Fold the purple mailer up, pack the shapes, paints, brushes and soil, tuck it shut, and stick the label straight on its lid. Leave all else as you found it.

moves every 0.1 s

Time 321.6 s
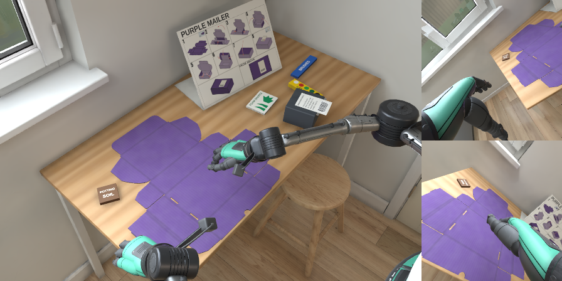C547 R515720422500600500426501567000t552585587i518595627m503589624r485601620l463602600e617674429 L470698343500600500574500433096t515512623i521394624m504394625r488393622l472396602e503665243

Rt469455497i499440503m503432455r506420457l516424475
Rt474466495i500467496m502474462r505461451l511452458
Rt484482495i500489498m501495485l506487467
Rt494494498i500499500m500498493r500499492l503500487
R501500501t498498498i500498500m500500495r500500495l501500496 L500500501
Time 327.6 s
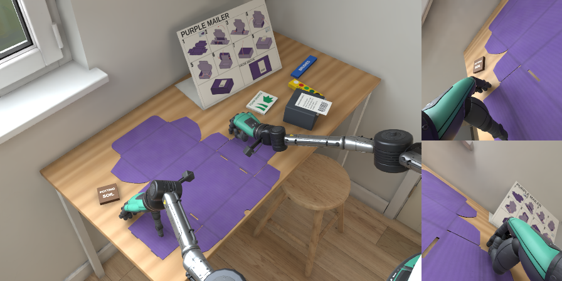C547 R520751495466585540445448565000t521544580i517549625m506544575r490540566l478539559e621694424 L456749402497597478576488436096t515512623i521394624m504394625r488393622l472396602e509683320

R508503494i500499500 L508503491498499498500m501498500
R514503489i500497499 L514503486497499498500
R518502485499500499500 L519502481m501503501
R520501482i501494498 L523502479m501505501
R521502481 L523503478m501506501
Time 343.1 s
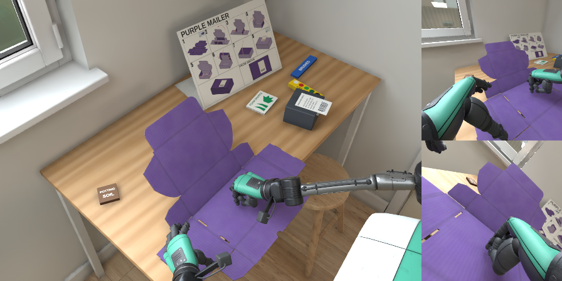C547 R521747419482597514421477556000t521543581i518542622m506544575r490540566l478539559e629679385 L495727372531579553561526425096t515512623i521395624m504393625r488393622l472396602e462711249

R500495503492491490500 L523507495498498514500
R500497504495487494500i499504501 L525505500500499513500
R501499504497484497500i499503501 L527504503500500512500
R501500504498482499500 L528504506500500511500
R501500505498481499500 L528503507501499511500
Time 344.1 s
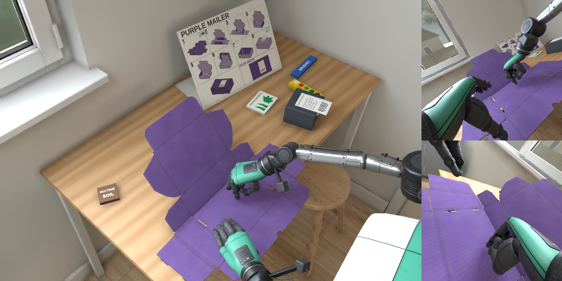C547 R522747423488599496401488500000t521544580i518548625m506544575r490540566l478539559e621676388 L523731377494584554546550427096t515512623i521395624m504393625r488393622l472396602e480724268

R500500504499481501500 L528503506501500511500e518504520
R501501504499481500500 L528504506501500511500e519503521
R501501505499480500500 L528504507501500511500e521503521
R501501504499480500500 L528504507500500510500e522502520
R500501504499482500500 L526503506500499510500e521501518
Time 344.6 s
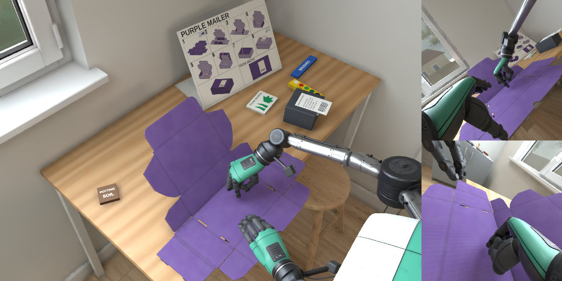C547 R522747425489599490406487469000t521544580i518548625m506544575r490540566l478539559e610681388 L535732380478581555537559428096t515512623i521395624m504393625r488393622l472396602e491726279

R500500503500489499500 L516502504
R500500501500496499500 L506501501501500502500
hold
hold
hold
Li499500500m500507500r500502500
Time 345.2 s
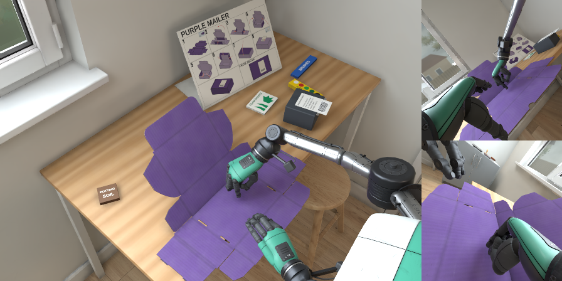C547 R522747426491599489409487459000t521544580i518548625m506544575r490540566l478539559e604682387 L539733381474579556534562429096t515512623i521395624m504393625r488393622l472396602e494726282

Li497500500m500533494r500521500l500508504
Li495500499m501556473r500549487l503536506
Li495500499m502551457r502562458l507561486
Lm501528461r503541449l506555458
Lm500507477r502516460l504527453
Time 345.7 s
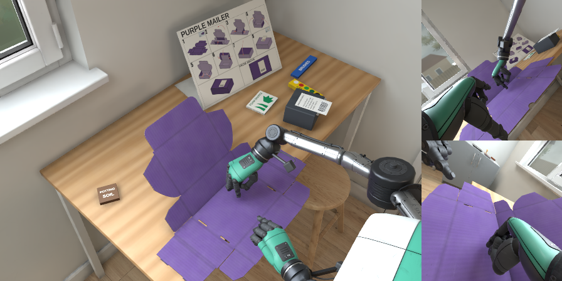C547 R522747426491599489409487460000t521544580i518548625m506544575r490540566l478539559e604682387 L539733381474579556534562429071t515512623i516399625m505455585r489459585l478458590e494726282

Lm501502490l500503472
Lm501501495l500499493
R501501500 Lr500500498l501500498
R502505500 Ll501500498
R504509499500501500500
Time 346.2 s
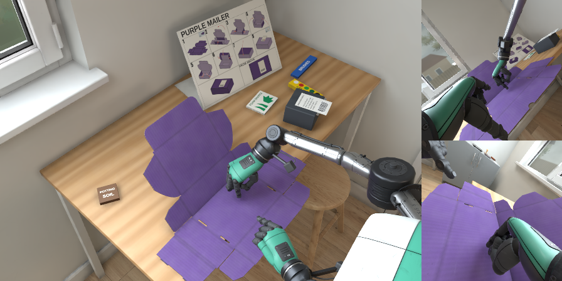C547 R523748426491599489409488460000t521544580i518548625m506544575r490540566l478539559e604682387 L539733381474579556534562429070t515512623i515399625m507456575r490460567l479461561e494726282

R503507499 Lr500500499
hold
hold
R501503500
R501505501
R502508501i499500500
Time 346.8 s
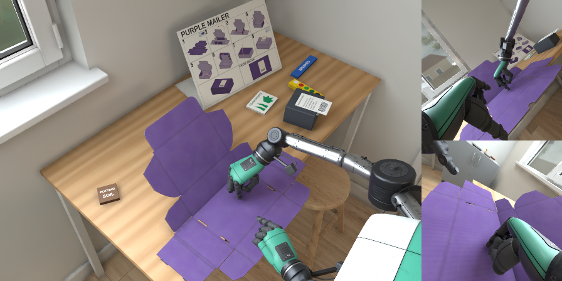C547 R523750426491599489409487460000t521544580i518548625m506544575r490540566l478539559e605683387 L539732381474579556534562429070t515512623i515399625m507456575r490460566l479461560e494726282

R502509501
R502510501
R502511502
hold
hold
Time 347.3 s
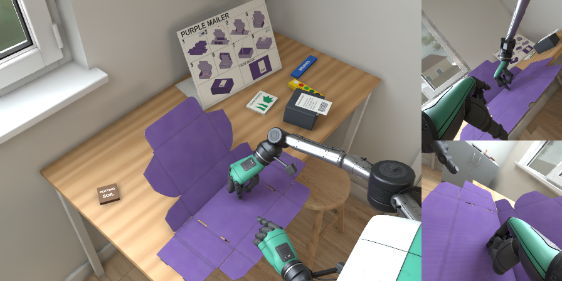C547 R523750425490599489409486460000t521544580i517547624m506544575r490540566l478539559e604683387 L540732380474579556534562429070t515512623i515399625m507456575r490460566l479461560e494726281

L506513509504500502500
L513526516508501504500
R503512502i499502500 L516531519510501505500
L514529519510500505500e516500511
L500520523506500503500e508496512
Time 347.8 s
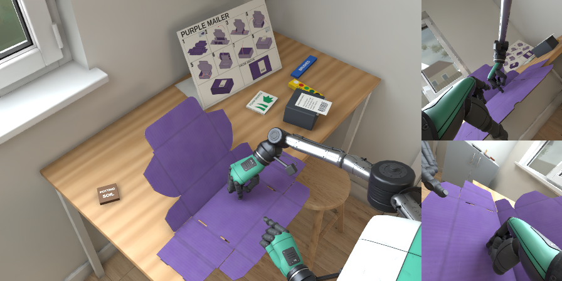C547 R523750425490599489409486460000t521544580i517547624m506544575r490540566l478539559e604684387 L545743387469568566529573438070t515512623i515399625m507456575r490460566l479461560e501726284

R502511502i499503501 L486507526e499493511
L483493521
L488483513499501499500
L490476511496501498500
Ri499504501 L487474514493500496500
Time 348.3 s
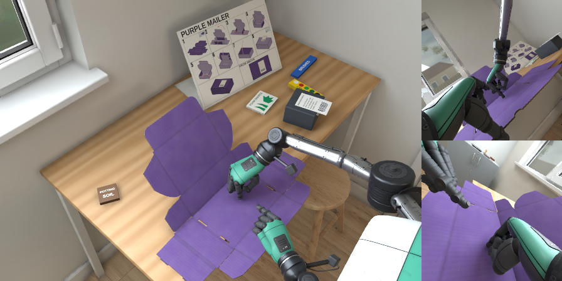C547 R523750425490599489409486460000t521544580i517547624m506544575r490540566l478539559e604683387 L540741395469568567528573438074t517517621i515399625m507456575r490460566l479461560e499723288

L483474519491499495500t498493502
L479474521490500496500t498490504
Ri499504501 L476478522493500497500t498486505e490486514
L474484523t497485505
R502512499 L472493525t498485505
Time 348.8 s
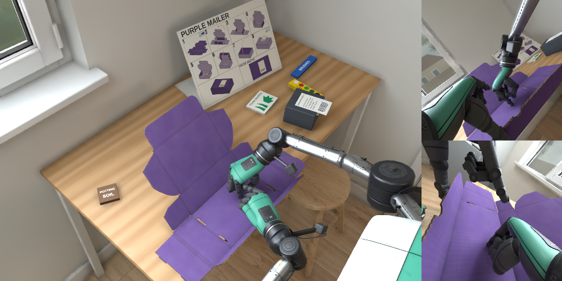C547 R523750426490599489409486461000t521544580i517548624m506544575r490540566l478539559e604683387 L530728405474579556533561429074t515516622i515399625m507456575r490460566l479461560e495718294

R503513499 L471501525t498487504
L472509523
L475514521t499490503
L484511514
L492505506
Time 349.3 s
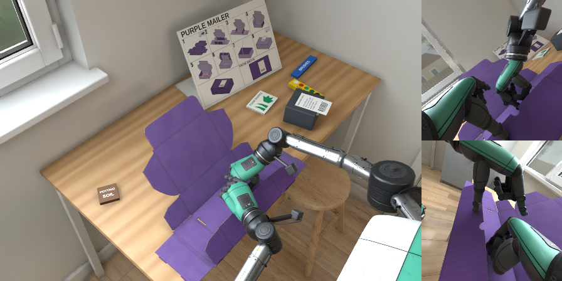C547 R523750426489599489409486461000t521544580i517548625m506544575r490540566l478539559e604683387 L519732415474579556534561428069t515511623i515399625m507456575r490460566l479461560e494715297

L496503503
Ri499504501
R502513499
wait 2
Lt498492502
L502499498e497499500
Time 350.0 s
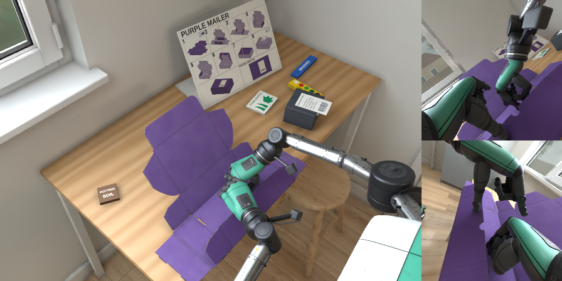C547 R523750426489599489409486461000t521544580i517548625m506544575r490540566l478539559e604683387 L519731415475579555534561428069t515512623i515399625m507456575r490460566l479461560e494715297

L515490487
Ri499505501 L529484477
Ri499506501 L537487471t499496501
L532491471499500499500t500499500e507509493
Ri498507502 L515492474498499495500t501503499e499507491
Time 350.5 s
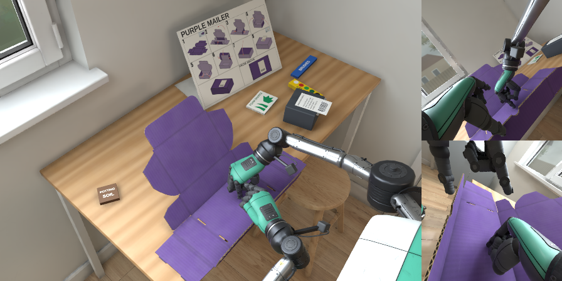C547 R523750426490599489409486461000t521544580i517548625m506544575r490540566l478539559e604684387 L533725401475579556534561429062t514505625i515399625m507456575r490460566l479461560e496718294

R502512499i498507502 L494489478498498490500t501507498e491506487
L477488482497497485500e485505483
Ri499505501 L467489486497497483500
L462494490497498482500t501502500
L460501492497500482500
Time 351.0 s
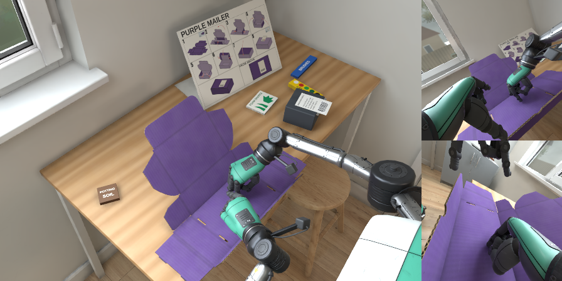C547 R523749426490599489409486461000t521544580i517550625m506544575r490540566l478539559e604683387 L519720393497586551553545428070t515512623i515399625m507456575r490460566l479461560e488721285

Ri499504500 L459507495498501482500
L458512497499502482500e477499473
Ri499503501 L457516498499503482500
L456517498499503482500
Ri499502502 L457518499499502482500
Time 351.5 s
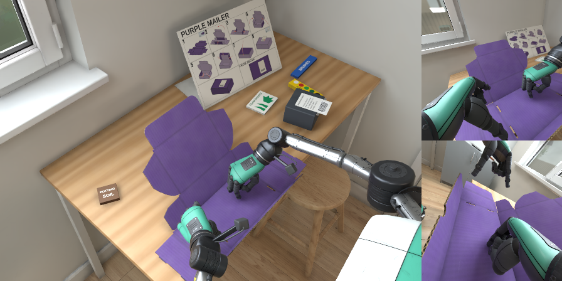C547 R523750426490599489409486461000t521544580i517550624m506544575r490540566l478539559e604683387 L498727391528583549561524424070t515512623i515399625m507456575r490460566l479461560e477720271

Ri499502501 L457518499500502482500
L457518499500503482500
Ri499502500 L456518498499503482500
Ri499501501 L456518499499502482500
Ri499502501 L463515499500502484500e486488496
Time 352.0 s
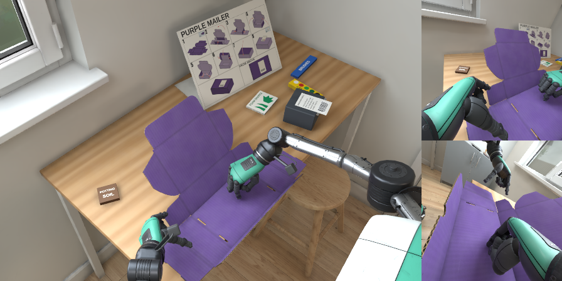C547 R523750426490599489409486461000t521544580i517549625m506544575r490540566l478539559e604683387 L476737389555570546562503421070t515512623i515399625m507456575r490460566l479461560e468716263

Ri499501501 L479508500500501491500
Ri500501500
hold
hold
Ri499504501
Ri499504501
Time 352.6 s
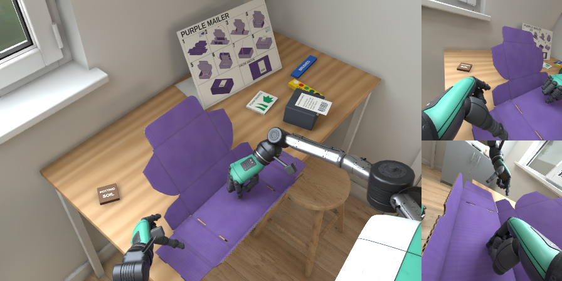C547 R523750426490599489409486461000t521544580i517547624m506544575r490540566l478539559e604684387 L473738389559567546561500421070t515512623i515399625m507456575r490460566l479461560e466714263

L501502502
L501503503
hold
Ri499504501
hold
Ri499505502
hold
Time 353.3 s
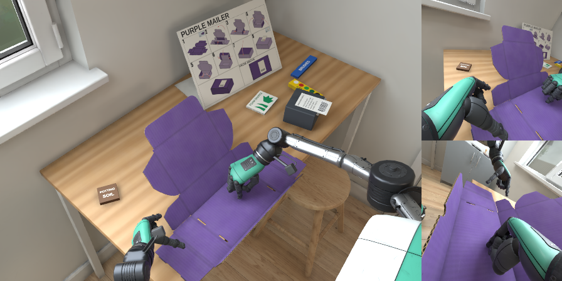C547 R523750426490599489409486461000t521544580i517548624m506544575r490540566l478539559e604683387 L474738389559567546561500421070t515512623i515399625m507456575r490460566l479461560e467714263

Ri499504501
hold
Ri499501500
Ri499500500
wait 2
Ri500501500
hold
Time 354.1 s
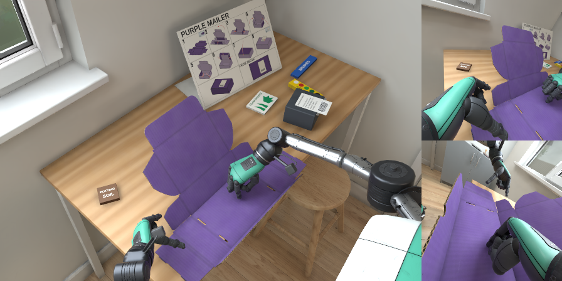C547 R523750426490599489409486461000t521544580i517548625m506544575r490540566l478539559e604683387 L474738389559567546561500421070t515512623i515399625m507456575r490460566l479461560e467714263

hold
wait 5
Ri500499500
Ri500500501
Ri500499500
Ri500498499
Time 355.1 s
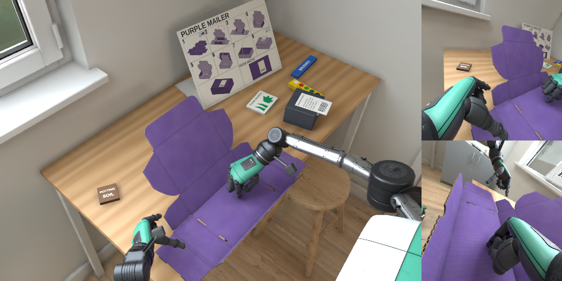C547 R523750426490599489409486461000t521544580i517548625m506544575r490540566l478539559e604683387 L474738389559567546561500421070t515512623i515399625m507456575r490460566l479461560e467714263

Ri500500499
hold
Ri500500499
R504512500
hold
hold
hold
Ri500501500
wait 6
Ri500502501
hold
Ri499502501
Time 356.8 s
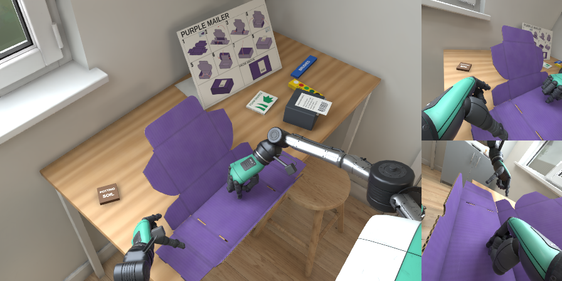C547 R523750426490599489409486461000t521544580i517548625m506544575r490540566l478539559e604683387 L474738389559567546561500421070t515512623i515399625m507456575r490460566l479461560e467714263

Ri499502501
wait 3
Ri499500500
hold
hold
L505509508
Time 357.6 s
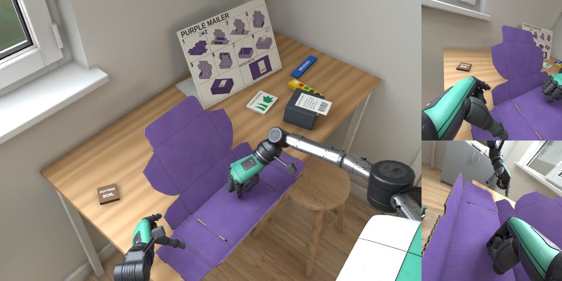C547 R523750426490599489409486461000t521544580i517548625m506544575r490540566l478539559e604683387 L474738389559567546561500421070t515512623i515399625m507456575r490460566l479461560e467714263

L512521516500501500500
L519521515
L523513506
Ri500501500 L529504498
L535496492i502504502
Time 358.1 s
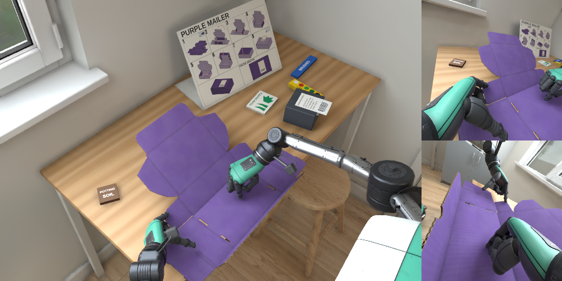C547 R523750426490599489409487460000t521544580i518542622m506544575r490540566l478539559e604683387 L482743393558567547562501421074t515512623i513389621m507456575r490460566l479461560e471718266

Ri499506502 L540493496498499499500i503506503
L543494504498497499500i504509504
R501511500i497512505 L537495515499493499500i501504502
Ri497513506 L529497523500490500500i499500500
Ri497514506 L519500527500491500500i499498499
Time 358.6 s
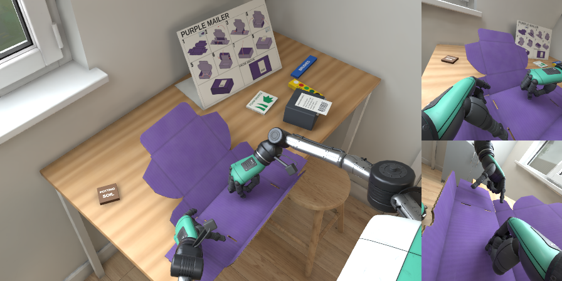C547 R524750426491599489409487461000t521544580i519538620m506544575r490540566l478539559e604684387 L500740395555567551568500427071t516512623i516396624m507456575r490460566l479461560e483725270

R501512500i497516506 L511504524500493500500e514500522
R501512500i497517506 L496502505500499500500e492494503
Ri496518506 L482497480500507500500
Ri496521506 L474493462499511500500
Ri496522506 L475490456499512500500
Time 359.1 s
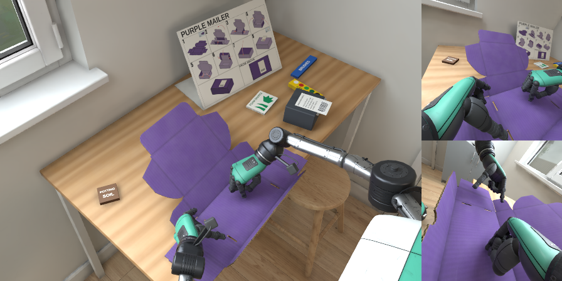C547 R525750426491599489409487461000t521543581i519540621m506544575r490540566l478539559e604683387 L498738393554567550567501426070t516512623i515399625m507456575r490460566l479461560e478722267

Ri496523506 L485489457500511499500
Ri495524506 L496490459500508499500
Ri495525506 L511499465
Ri495526506 L524512473499499500500
Ri495526506 L529522493499495499500
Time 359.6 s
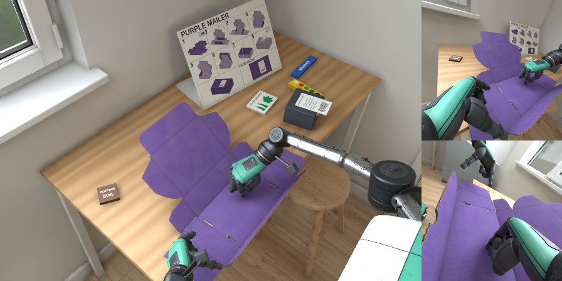C547 R525750426491599489409487461000t521543581i518542622m506544575r490540566l478539559e604683387 L498735374559567545560501420070t515512623i515399625m507456575r490460566l479461560e472720248

Ri495527506 L526526516500491499500
Ri496524505 L512522528500489500500
Ri495526505 L498514529500489500500e523513523
L485506528500491500500e510504523
R497513498i495527505 L479501528500494500500
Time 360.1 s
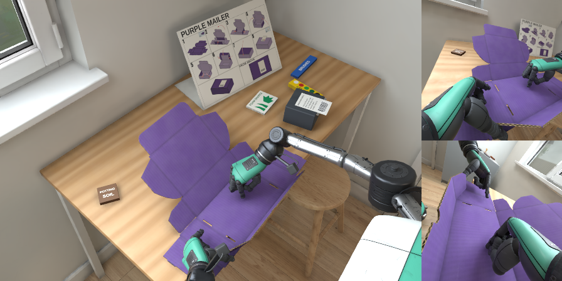C547 R525750426491599489409487461000t521543580i518544623m506544575r490540566l478539559e604683387 L504745384551567555573500432071t515513623i515399625m507456575r490460566l479461560e484728257

L480498529
Ri495527504 L487499529499498500500
L499500528
R498513498 L512501528500499500500t500498501
L520502529t500497501e511497527
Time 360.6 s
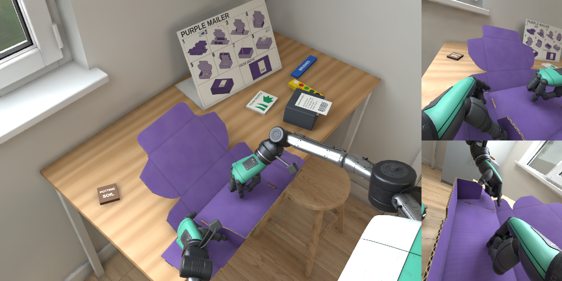C547 R524750426490599489409487461000t521544580i517548625m506544575r490540566l478539559e604683387 L501744399549567556575500434071t515513623i515399625m507456575r490460566l479461560e487726271

L522502528e511495527
L515502520e509497519
hold
L491500493t502500500
L478496478e490504476
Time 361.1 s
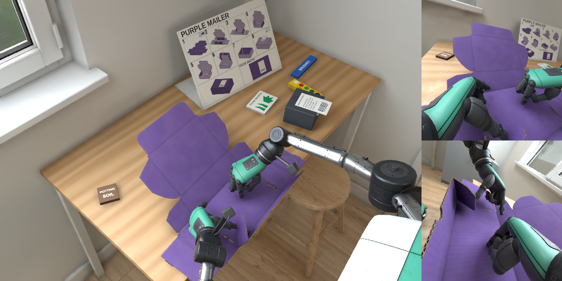C547 R525750426490599489409487461000t521544580i517548625m506544575r490540566l478539559e604683387 L507744405549567556575500434068t515510624i515399625m507456575r490460566l479461560e489725278

L472495467
R497512498 L473494464t500502500
L479494463500501499500
R497513498 L485494461501502498500
L490494458502502498500
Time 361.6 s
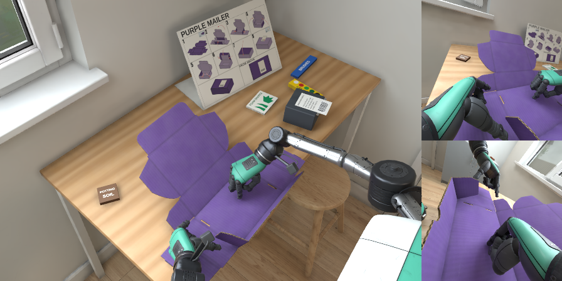C547 R524750426490599489409487461000t521544580i516552626m506544575r490540566l478539559e604683387 L495740385550566557575500434070t516512623i515399625m507456575r490460566l479461560e481726258

Ri497519502 L494494456502502498500
R498513498i497518502 L496494456502502497500
Ri497517502 L496494457502502497500e486484452
Ri497516502 L497496470501502498500e489485466
Ri497515502 L498498488
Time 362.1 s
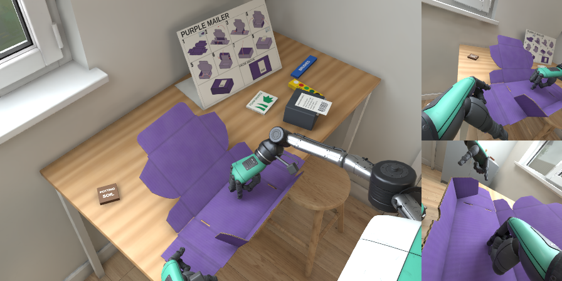C547 R524750426490599489409486461000t521544580i516552626m506544575r490540566l478539559e604683387 L492736363553562558574500432070t516512623i515399625m507456575r490460566l479461560e475721235

L499500499
Ri497514502
Ri497513502
hold
Ri498512502 L498501502
Ri498512502 L497502502
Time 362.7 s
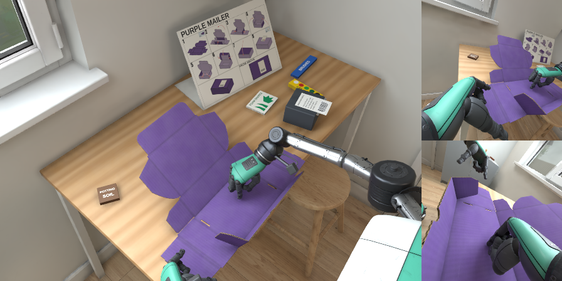C547 R524750426490599489409486461000t521544580i517551625m506544575r490540566l478539559e604683387 L492736363554562558573500432070t516512623i515399625m507456575r490460566l479461560e475720234

L497502502
Ri498511502
hold
Ri498511502 L499501501
Ri498511502
Ri498510502
hold
hold
hold
Ri498510502
Ri498509502
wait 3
Ri498508502
hold
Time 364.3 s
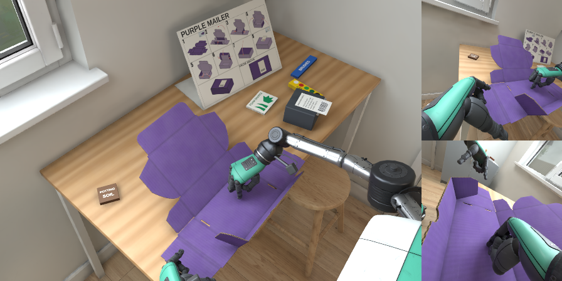C547 R524750426490599489409486461000t521544580i517550625m506544575r490540566l478539559e604683387 L492736363554562558573500432070t516512623i515399625m507456575r490460566l479461560e475720234

Ri499507502
hold
Ri499506501
hold
hold
Ri499505502
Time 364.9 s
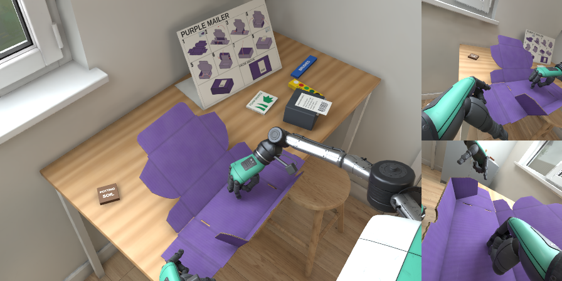C547 R523750426490599489409486461000t521544580i517550624m506544575r490540566l478539559e604683387 L492736363554562558573500432070t516512623i515399625m507456575r490460566l479461560e475720234

Ri499504502
hold
Ri499504501
hold
hold
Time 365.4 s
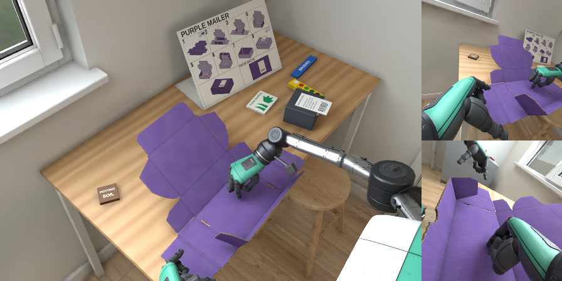C547 R523750426490599489409486461000t521544580i517549625m506544575r490540566l478539559e604683387 L492736363554562558573500432070t516512623i515399625m507456575r490460566l479461560e475720234

hold
Ri499502501
hold
Ri500501500
Ri499503501
Ri499504501
Ri499506501
Ri499503500
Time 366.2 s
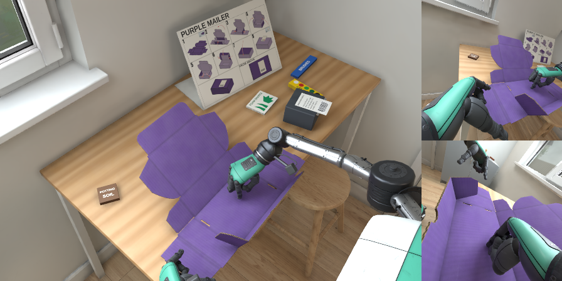C547 R523750426490599489409486461000t521544580i517548625m506544575r490540566l478539559e604683387 L492736363554562558573500432070t516512623i515399625m507456575r490460566l479461560e475720234

Ri499504501
Ri499503501
hold
Ri499505501
Ri499504501
hold
Ri499505501
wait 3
Ri499506502
hold
hold
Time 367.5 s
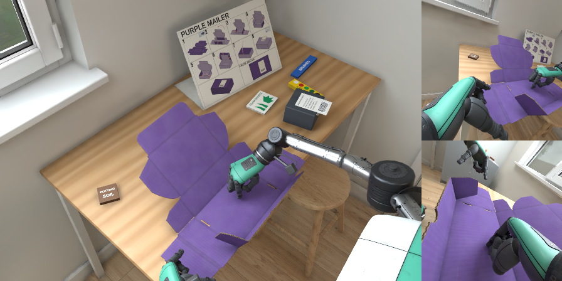C547 R523750426490599489409486461000t521544580i517549625m506544575r490540566l478539559e604683387 L492736363554562558573500432070t516512623i515399625m507456575r490460566l479461560e475720234

Ri499504501
Ri499503501
hold
Ri499502501
hold
hold
Ri500501500
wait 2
